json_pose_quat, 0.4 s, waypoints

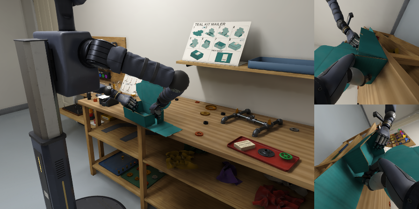R 522 -115 829, 43 6 -90, 0 100 6, 0, tips 15 39 124, 21 50 124, 5 53 125, -13 55 121, -27 56 110. L 529 129 824, 61 -26 -75, 12 96 -24, 20, tips 17 -38 124, 21 -73 125, 4 -73 126, -13 -71 122, -27 -71 109. Base. Camera -461 -1004 1381, 70 64 -33, 67 -74 -1
{"right": {"position": [0.522, -0.115, 0.829], "rotation": [0.219, 0.006, 0.975, 0.031], "gripper": 0.000, "thumb": [0.015, 0.039, 0.124], "index": [0.021, 0.050, 0.124], "middle": [0.005, 0.053, 0.125], "ring": [-0.013, 0.055, 0.121], "little": [-0.027, 0.056, 0.110]}, "left": {"position": [0.529, 0.129, 0.824], "rotation": [0.329, 0.016, 0.935, -0.132], "gripper": 0.020, "thumb": [0.017, -0.038, 0.124], "index": [0.021, -0.073, 0.125], "middle": [0.004, -0.073, 0.126], "ring": [-0.013, -0.071, 0.122], "little": [-0.027, -0.071, 0.109]}, "base": [0.000, 0.000, 0.000]}

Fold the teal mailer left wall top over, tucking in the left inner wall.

{"right": {"position": [0.522, -0.117, 0.825], "rotation": [0.217, 0.011, 0.976, 0.031], "thumb": [0.024, 0.070, 0.109], "index": [0.019, 0.032, 0.115], "middle": [0.005, 0.044, 0.121], "ring": [-0.012, 0.048, 0.118], "little": [-0.027, 0.054, 0.109]}, "left": {"position": [0.529, 0.128, 0.821], "rotation": [0.338, 0.047, 0.939, -0.046], "gripper": 0.005, "thumb": [0.023, -0.070, 0.108], "index": [0.020, -0.055, 0.121], "middle": [0.004, -0.061, 0.121], "ring": [-0.013, -0.061, 0.118], "little": [-0.027, -0.070, 0.109]}}
